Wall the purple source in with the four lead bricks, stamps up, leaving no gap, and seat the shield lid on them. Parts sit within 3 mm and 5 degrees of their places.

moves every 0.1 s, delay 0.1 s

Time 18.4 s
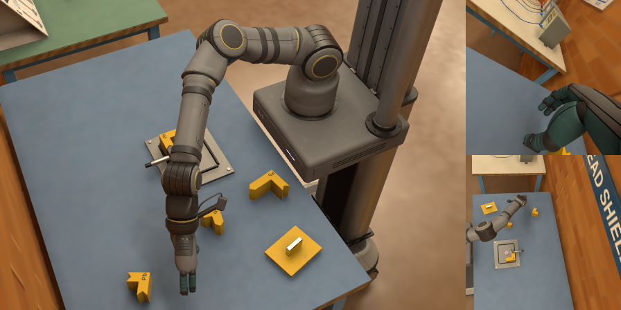C550 R475756379500600500498500400042t513512604i518566605m504567605e491686478

hold
B500496500
B501485500
B502473500
B502469500
B501479500
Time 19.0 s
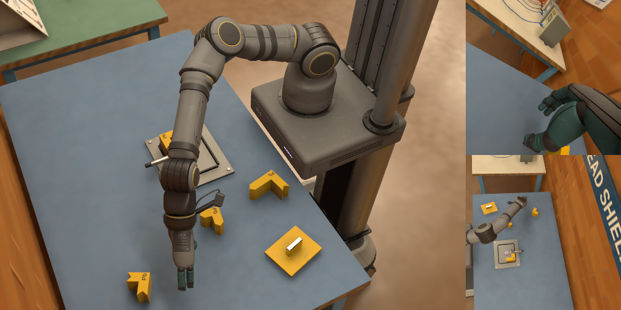C550 R472756384500600500498500400042t513512604i518566605m504567605e488686483

hold
B502499500
B504500500
B506498500
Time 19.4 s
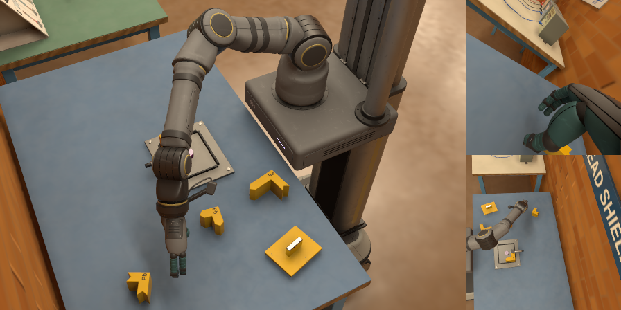C550 R469756388500600500498500400042t513512604i518566605m504567605e485686488

B508498500
B510497500
B510498500
B510497500
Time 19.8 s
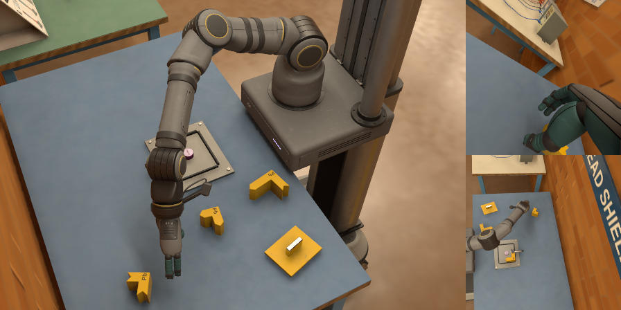C550 R466756388500600500498500400042t513512604i518566605m504567605e482686487

B509498500
B509498500
B507498500
B505498500
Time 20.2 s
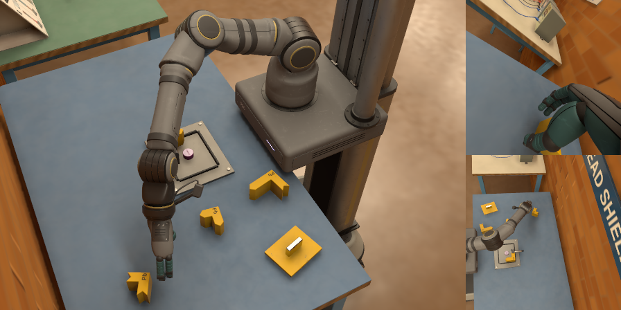C550 R462756387500600500498500400042t513512604i518566605m504567605e478686486

B503499500
hold
hold
hold
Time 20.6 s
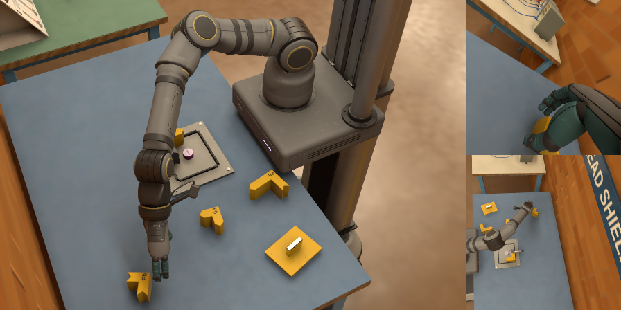C550 R461756387500600500498500400042t513512604i518566605m504567605e477686486

B501500500
hold
B502499500
B502499500
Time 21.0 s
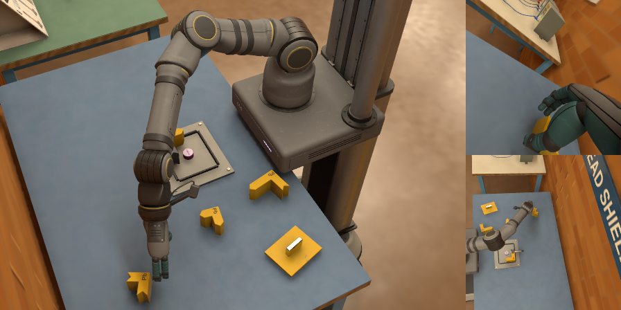C550 R460756387500600500498500400042t513512604i518566605m504567605e476686486

B503499500
B503500500
B503499500
B503499500
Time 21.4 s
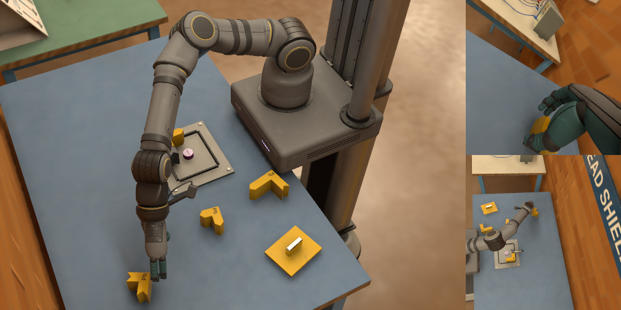C550 R459756387500600500498500400042t513512604i518566605m504567605e475686486

B504499500
B505499500
B505499500
B504499500
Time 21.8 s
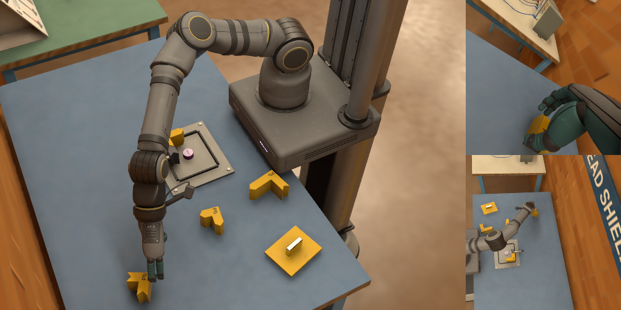C550 R458756386500600500498500400042t513512604i518566605m504567605e474686485

B504499500
B505498500
B506498500
B506499500
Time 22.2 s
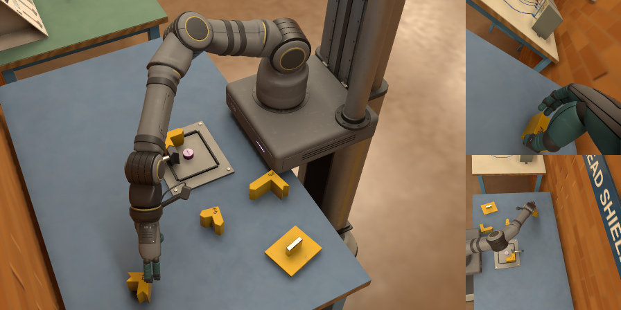C550 R456756386500600500498500400042t513512604i518566605m504567605e472686485

B505499500
B498500500
hold
hold
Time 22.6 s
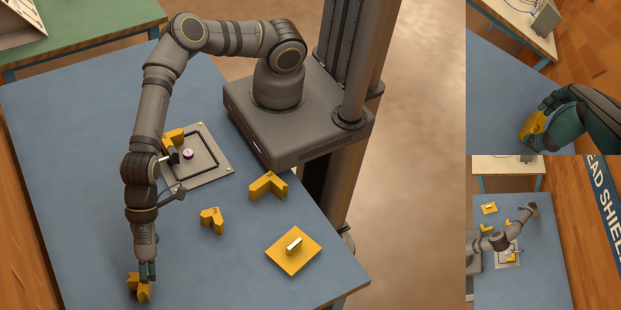C550 R454756386500600500498500400042t513512604i518566605m504567605e470686485

hold
hold
hold
hold
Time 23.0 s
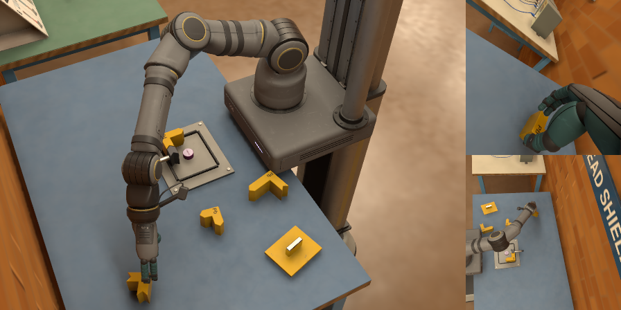C550 R455756386500600500498500400042t513512604i518566605m504567605e471686485

hold
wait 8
B498501500
B495501500
B494501500
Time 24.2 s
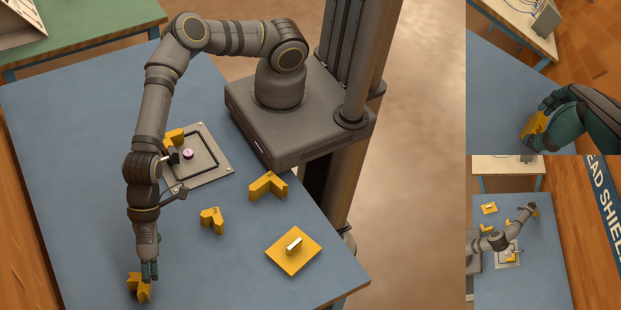C550 R455756386500600500498500400042t513512604i518566605m504567605e471686485

B496501500
R497500500 B502500500
R493500499
R483501497
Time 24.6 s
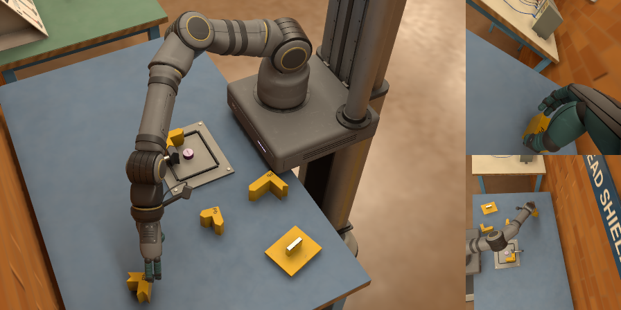C550 R456756386500600500498500400042t513512604i518566605m504567605e473686485

R473500495500501500500
R469500493
R471501494
R480501497
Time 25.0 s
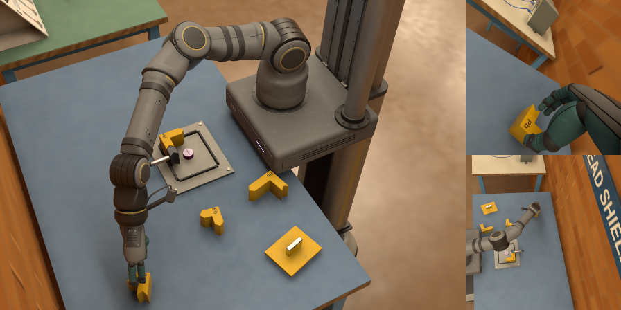C550 R448756384500600500497500400042t513512604i518566605m504567605e471691483

R490500499
hold
hold
hold
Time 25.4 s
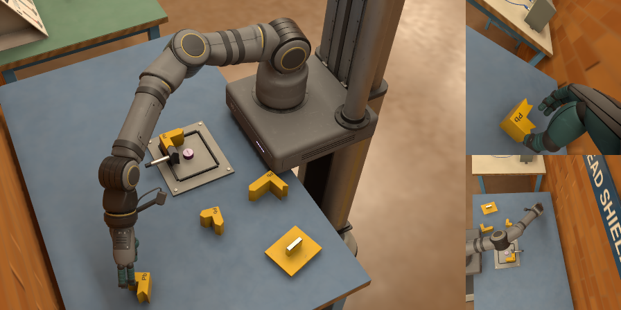C550 R444756383500600500497500400042t513512604i518566605m504567605e471694481

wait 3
R499499501
hold
hold
R500501501t500505500i500495500m500495500
R499504501
R499512501500499500500t500505500i500495500
R498519500t500504500i500495500m500495500
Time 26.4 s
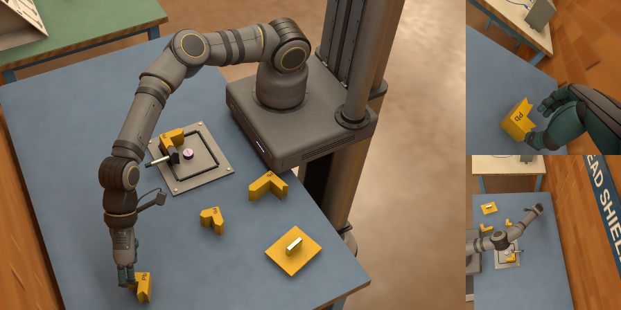C550 R444757384500600500497500400034t513516605i518562605m504563605e471694481

R499525500t500504500i500495500
R499526500t500504500i500495500m500496500
R500521501t500504500i500495500m500496500
R500513501t500504500i500495500m500496500
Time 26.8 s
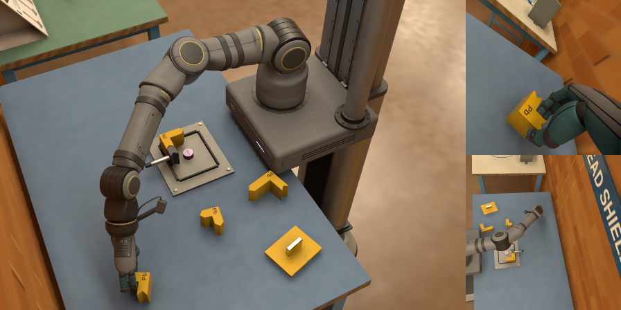C550 R443765383500600500498500400024t513520605i518556605m504558605e471698480

R500506501t500505500i500494500m500496500
Rt500505500i500500499m500496500
Rt500506498i500494498m500499499
Rt502520493i499485495m500494498
Rt504532485i499476490m500490495
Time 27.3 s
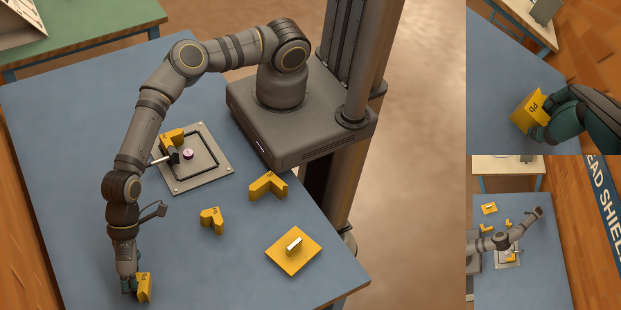C550 R443767383500600500498500400018t513524605i518554605m504555605e470700479

Rt504535482i499474488m500488495
Ri499474488m500488495
Rt504529487i500478491m500490496
Rt503525490i500480492m501491497
Rt503526489
Rt503530486i496478490m501489496
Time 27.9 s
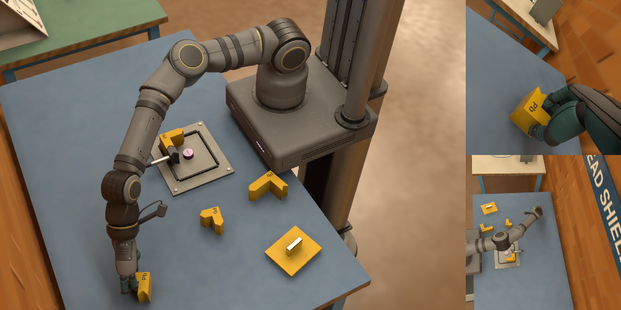C550 R443767383500600500498500400016t513525604i521553605m503554605e470700479

Rt504534483i495476489m500487495
Rt504535482i495475488m500487494
R500500501500502500500t505535482
R500500502500506500500
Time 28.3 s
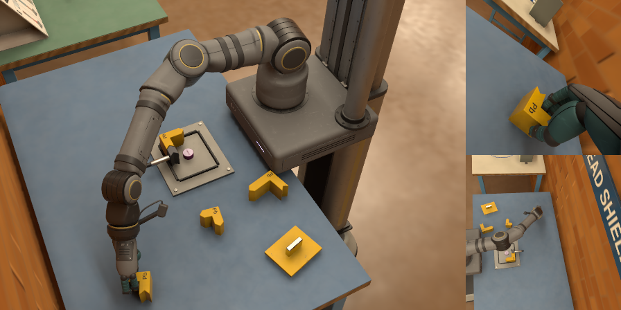C550 R444767383500600500498500400016t512525604i518553605m504555605e470700479

R502500502500511500500
R505500504500517500500
R507500504500521500500
R508500505500525500500t508535482m499486494
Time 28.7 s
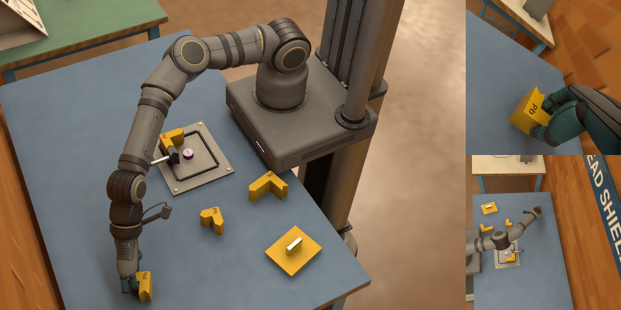C550 R444767384500600500488500401016t511525604i519552605m505555605e471696480

R509500505500526500500e525464485
R509500505500527500500
R509500505500527500500
R509500505500527500500
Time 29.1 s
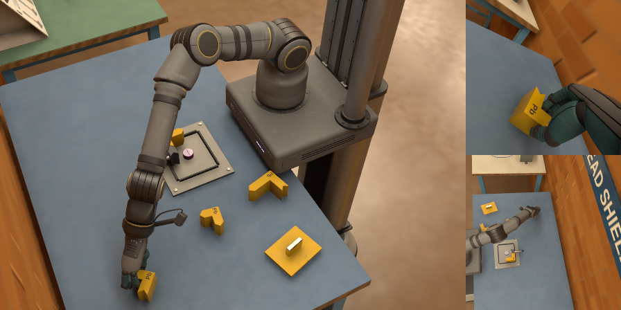C550 R446767385500600500464500407016t511525604i519552605m503555605e478684476

R509500505500527500500
R509500504500527500500t509535481
R509499504500527500500
R509499504500527500500
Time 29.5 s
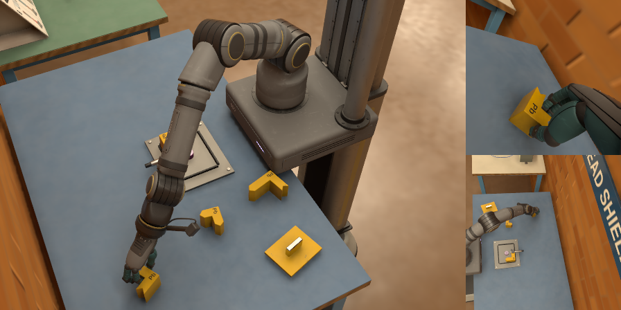C550 R449767387500600500434500425016t512525604i519552605m503554605e491676467

R509499504500527500500
R509499504500527500500
R509499504500527500500
R508499504500527500500
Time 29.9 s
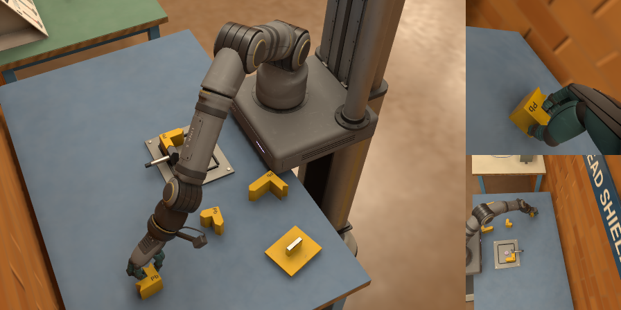C550 R451767388500600500414500448016t514525604i519553606m503553605e501675462

R508499505500527500500
R508499505500527500500t504533484i498476489m501490496
R508499505500527500500t503529486i498478490m501491496e507509491
R508499505500527500500t502526489i498480492m501492497
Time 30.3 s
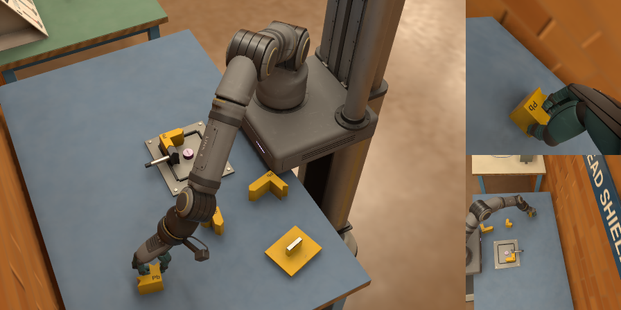C550 R454767389500600500403500477016t515525604i518553606m503553605e506677458

R508499505500526500500
R508499505500525500500i500481492
R507499505500523500500t501526489m500493497
R506499504500518500500
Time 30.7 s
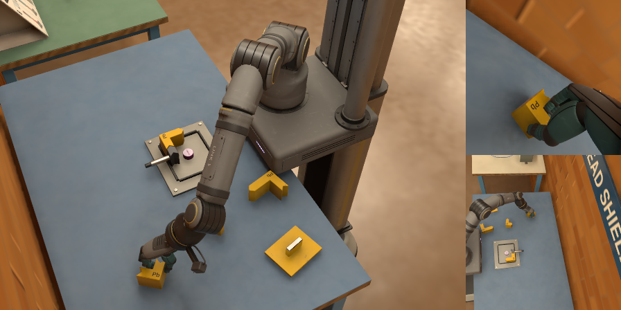C550 R457767391500600500400500507015t516525604i514553606m503552604e508680455

R504499503500512500500
Rt500529487i500477490m501492496
R501499502500503500500t500525490i500480492m501493497
R500499501t500527489i500479491m500492497
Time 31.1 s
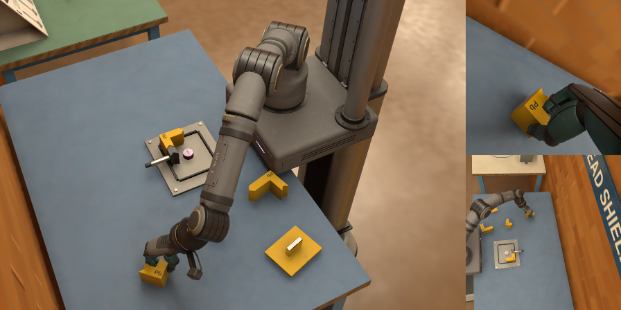C550 R458767391500600500403500524016t515525604i517553606m504553605e509683453

Rt501530486i499476489m500491496
Rt501533483i498474487m500489495
Rt502535482
Rt502528488i497480491m500491496
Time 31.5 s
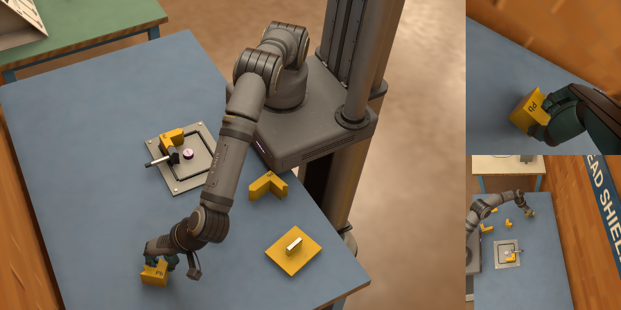C550 R458767391500600500403500525016t514525604i520553606m504554605e509683453

Rt501510497i500493498m500497499
R500498501t501499500i501500500m500501500
Rt501499500i500501500m500501500
R500497501t501498500i501502500m500501500
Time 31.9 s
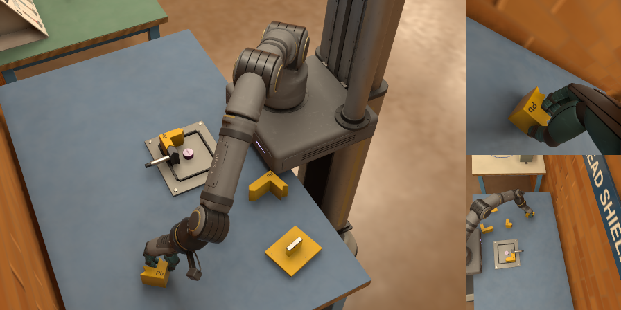C550 R458767391500600500403500525018t513523604i520553606m504555605e509683453

Rt500498500i501502500m500502500
R499497501t500495500i500506500m500505500
R499496501t499490500i500512499m500512500
R499494501i499514499m499510500
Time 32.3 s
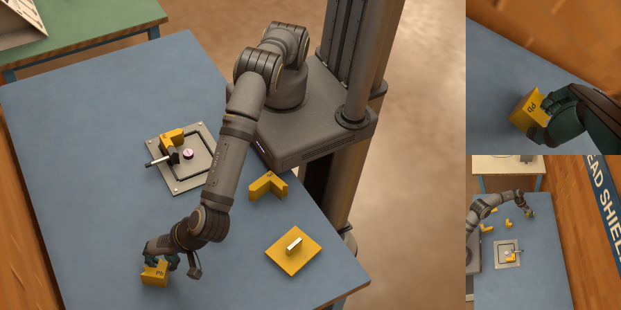C550 R458767391500600500403500525024t514521604i521557606m504558605e509683453

R499487501t499494500i498512499m499505500
R499481501i497503500
R499475501i498498500m500499500
R500474501i499496500
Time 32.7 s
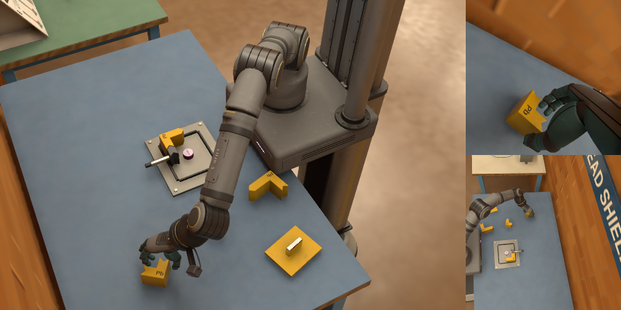C550 R458763391500600500403500525044t513512604i519571605m503567605e509681454

R500480501
R500487500
R499493500
hold
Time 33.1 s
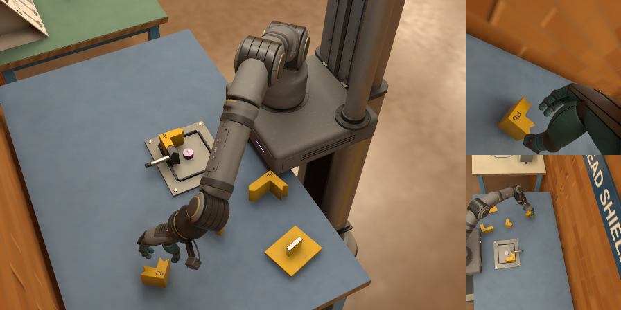C550 R458756392500600500403500525042t513512604i518567605m503566605e509678456

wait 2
R500500501
hold
R500500501500499500500
R499499501500497500500
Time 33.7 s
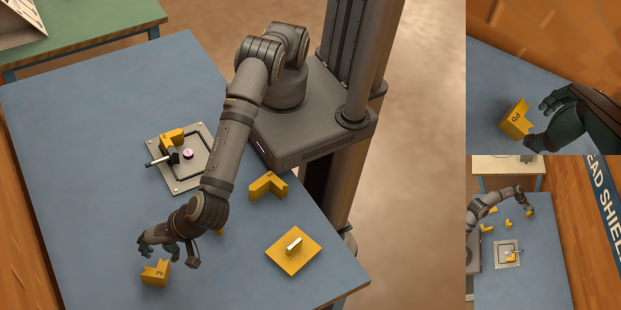C550 R458756391500600500403500525042t513512604i518567605m503566605e509678456

R499499500500492500500
R498500499499484500500
R498500498498475500500
R497500498497467500500
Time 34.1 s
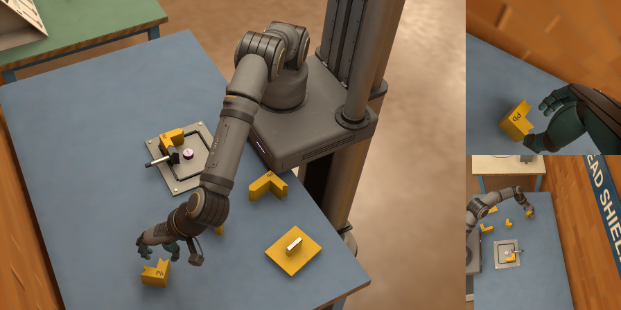C550 R458756391500600499401500514042t513512604i518567605m503566605e510676457

R497500498496462499500
R496500498496459499500
R496499497496458498500
R496499497497458498500
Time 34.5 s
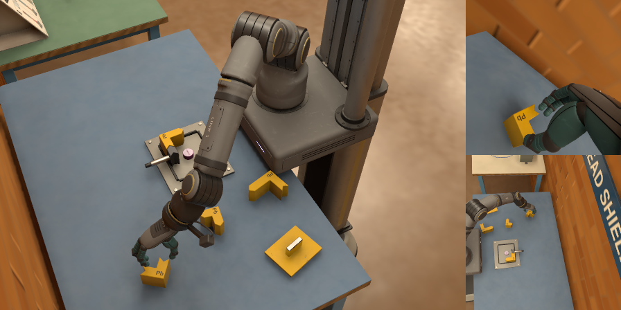C550 R457756390501600496404500471042t513512604i518567605m503566605e508669463

R495500497497458498500
R495501497497458498500
R495501497497458497500
R495500496497458496500
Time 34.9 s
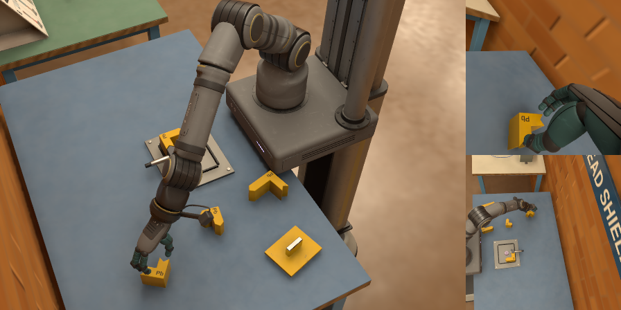C550 R456757389506600495429501430042t513512604i518567605m503566605e499667471

R494498496497458496500
R493496496497458496500
R493496496497461496500
R493497497498465496500
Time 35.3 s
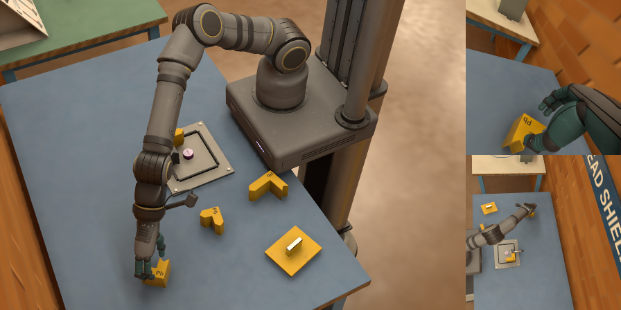C550 R455757387511599498470501405042t513512604i518567605m503566605e479678482

R495499499498472496500
R497500500499481497500
hold
R499500500500496499500
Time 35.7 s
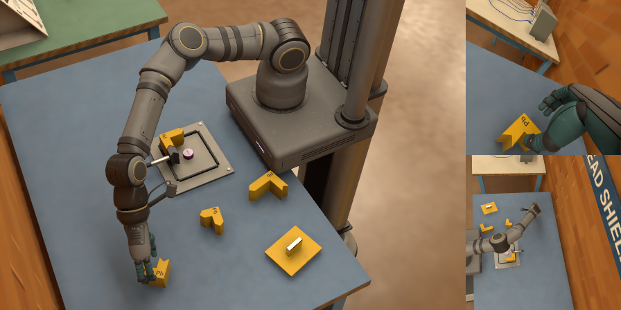C550 R454756386515599500500500400042t513512604i518567605m503566605e470692485

hold
hold
hold
R500501501t500503500i500498500m500497500
R501504501t500505500i500495500m500495500
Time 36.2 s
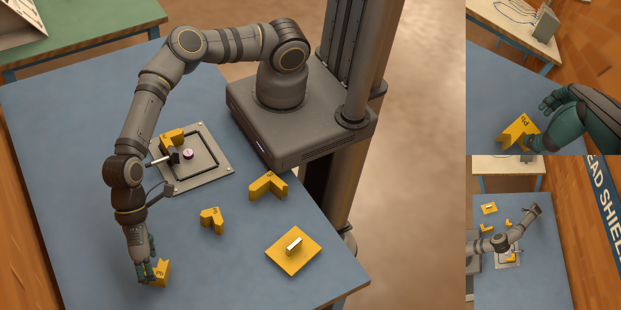C550 R454756386515599500502500400042t513512604i518567605m503566605e470694484

R501512501500500501500m500495500e497508501
R501519500t500504500i500496500m500495500e497512500
R500524500t500504500i500496500m500495500e497514499
R499525500t500504500i500496500m500495500
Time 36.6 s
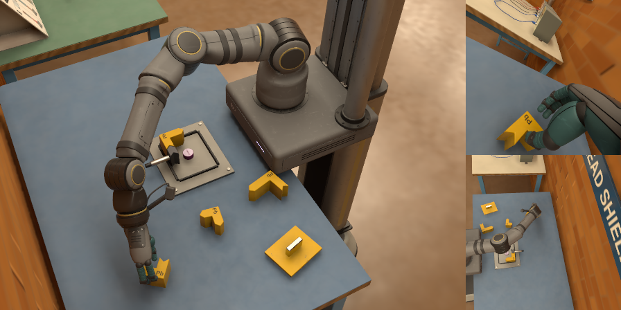C550 R454760386515599501502500400032t513516604i518562605m503561605e469696484

R499520501t500504500i500496500m500495500
R500513501t500504500i500496500m500495500
Rt500504500i500496500m500495500
Rt500505500i500501500m500495500
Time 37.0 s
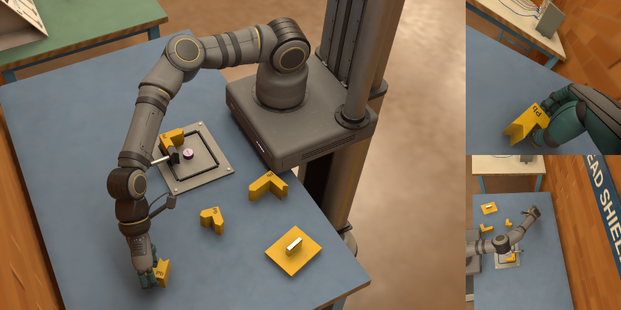C550 R454767386515599501502500400023t512521605i518558605m504555605e469700483

Rt500505500m500500499
Rt501506498i500496499m500497498
Rt503520493i499486496m500492496
R500500500t504531485i499477492m501486494
Rt504532484i499478491m501486494
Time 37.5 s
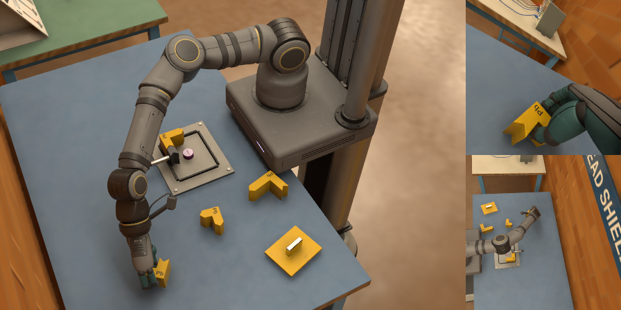C550 R454767386515599501502500400018t512524604i518556605m503554605e468700483

Rt503525490i500484494m500489496
Rt503526489i500483494m500489496
Rt503524490i500484495m500490496
hold
Rt503528487i499482493m500489495
R501499501t503525490i499484494m500490496
R500497501m501490496
R500490502500501500500t503526489i499483494
R500481504500503500500t503530486i499481492m501488495
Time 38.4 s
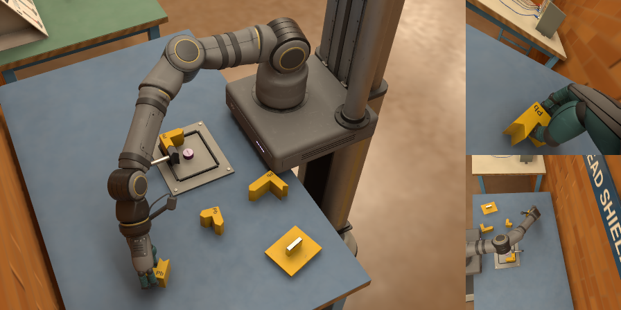C550 R454767386515599500502500400016t512525604i518555605m503552605e469700483

R498469511499509500500t504533484i499479491m500487494
R496460520499519500500t505534482i499478490m500486493
R494457532500529499500
R493462541500537499500m502487494
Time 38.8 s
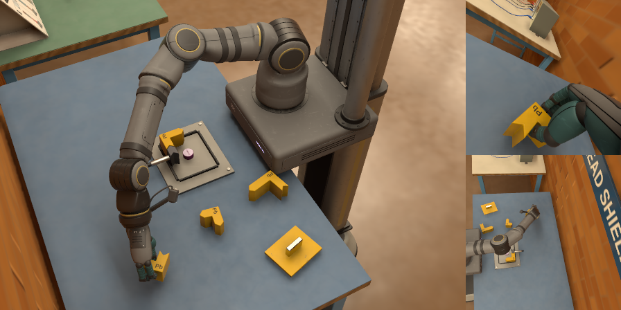C550 R454760388514599499493500400016t512525604i515555605m502552605e469692487

R493472548500541498500
R492484550500544498500
R492492551500545498500t502533482i503477490
R491495550500546499500
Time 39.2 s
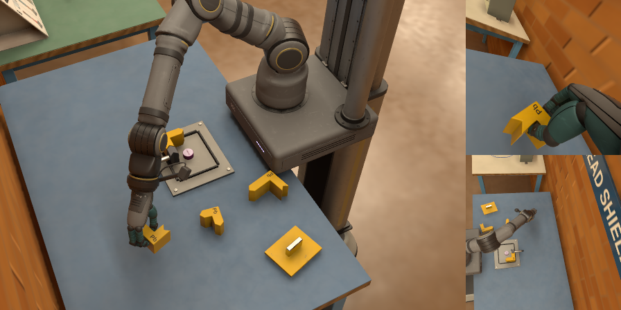C550 R452751402514599492451500413015t514525604i513554604m504552605e480668495

R491495549499545500500
R491493548499545500500t504534483i496481492
R492492547498544500500t507535483i494484493m499485493e556485481
R492493547499545500500t510535483i494485493e544491487
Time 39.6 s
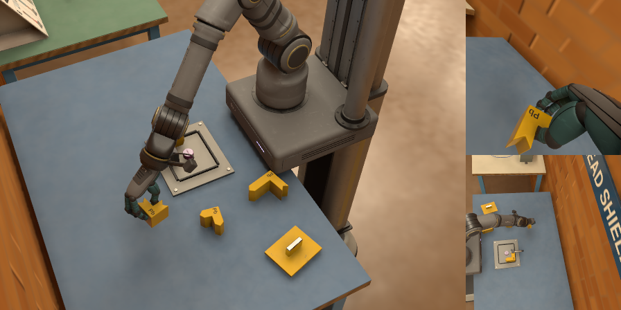C550 R449751419510599486414501448015t507524603i523550604m505554606e503654487

R491494547499545500500e532495493
R491496548500546501500t511535483i497483492e521497497
R491497549500546501500
R492497549500546501500i499481491
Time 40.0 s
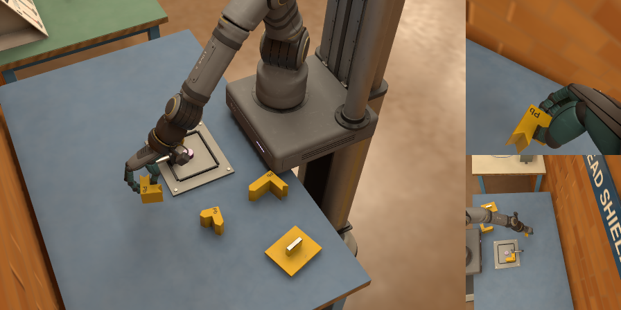C550 R446750434502598480400501497016t509525604i518553605m503553605e516652484

R492497548500545501500
R492498548500545500500
R493498548500545500500
R492498548500546500500
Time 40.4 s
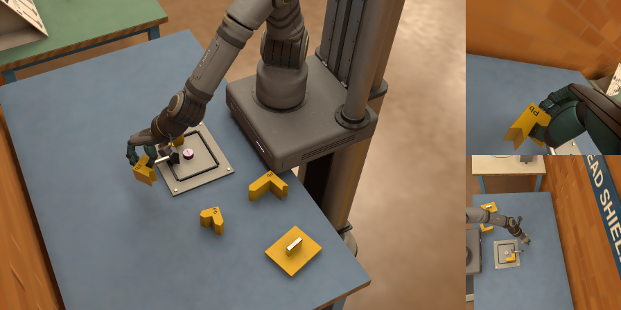C550 R443750450491598481412501547016t512524604i519553605m503552605e517651484

R492497548501545501500
R492497547501545501500
R492497548501545501500
R492497547500545501500
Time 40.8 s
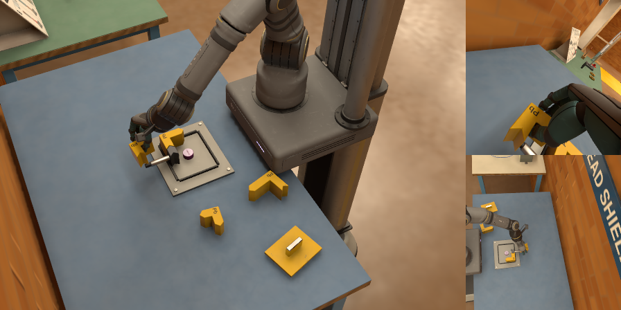C550 R441750466482598488447501585016t512524604i520553605m503552605e515653482

R492498547500546501500
R492498547500545500500
R492498547501545500500
R491497547501545501500
